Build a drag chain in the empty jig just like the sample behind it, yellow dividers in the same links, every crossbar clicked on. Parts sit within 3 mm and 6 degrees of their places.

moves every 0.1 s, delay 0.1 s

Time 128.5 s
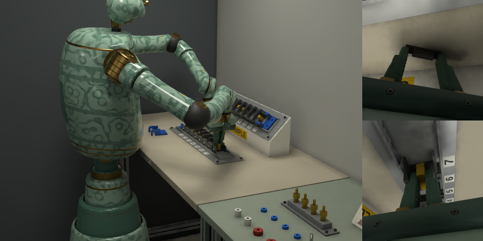C516 R536676753490597524408500461011e514621673 L544679819526597499504500600044e491587866

R500504500 L500502501501500500467
hold
hold
R500501500500500500510
R500500500500500500506
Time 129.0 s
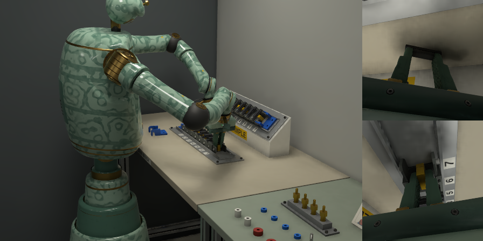C516 R536676753490597524408500461013e514621673 L544679819526597499504500600033e491587866

hold
hold
hold
R500497500
R500482500
R499469501
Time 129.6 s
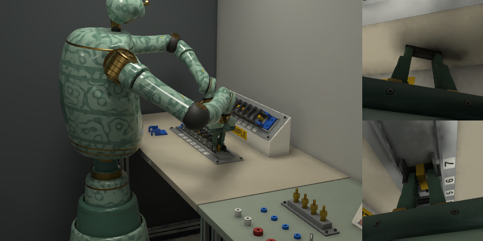C516 R536675753490597524408500461017e514619673 L544679819526597499504500600033e491586866

R494474506500496500500
R487488513499492500500
R475496526497484499500
R464499538496476498540
R457500546495472497540
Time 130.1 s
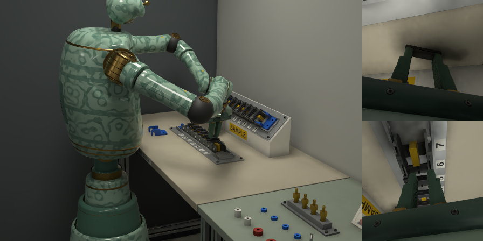C516 R529666761488597520416500446017e519616682 L544679819526597499504500600033e491586866

R454500548495470496540e510504558
R453500549496469495519
R453500549497469495500
R454500549497470495500
R455500549498470495500 L499499501
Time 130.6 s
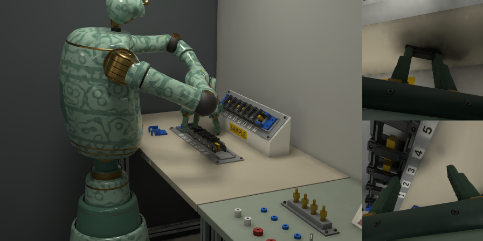C516 R504667786489599505457500410076e521617715 L544679819526597499504500600033e491586866

R455500550499469495500e481502565 L495485501
R455500550500469495500e474503563 L492469499
R455501548500471494500e469503559 L492463491499504500500
R460503543501474495500 L496469480500510501500
R471505532501480496500 L498479461500519501500
